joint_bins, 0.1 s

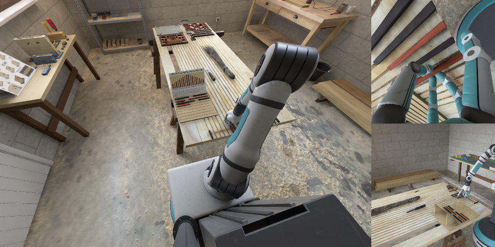R joints 39 28 123 4 24 -132, 415 -280 780, 8 -3 -100, 1 100 -3, 11, tips 0 -14 146, 89 -29 145, 8 11 145, -9 11 145, -89 -29 145. Torso joints 604. Base. Head -15 56. Camera 10 167 1538, 54 -14 -83, -26 -97 0

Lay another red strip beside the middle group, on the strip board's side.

128 129 128 128 127 127 0 128 128 128 128 128 128 128 128 128 128 128 128 128 128 128 128 128 128 128 128 128
